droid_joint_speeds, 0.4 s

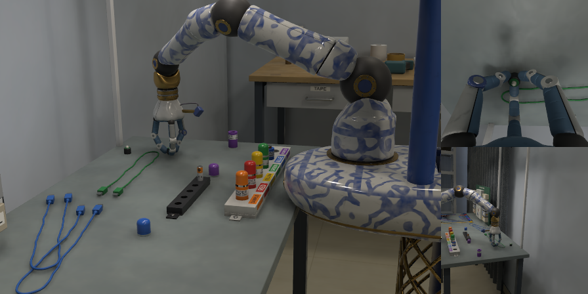R joints -1 60 -37 72 36 60 -101, 605 -195 23, 0 -1 -100, 49 87 -1, 16, tips 0 -16 146, 13 8 146, -14 7 146. Torso joints 507. Base. Camera 16 1306 489, 27 -92 -28, -96 -27 -2

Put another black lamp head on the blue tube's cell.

[-0.15, -0.49, -0.11, 0.47, -0.17, 0.03, -0.07, 0.99, 0.000, 0.000, 0.000, 0.000, 0.000, 0.000, 0.000, 0.000, 0.000, 0.000, 0.000, 0.000, 0.000]
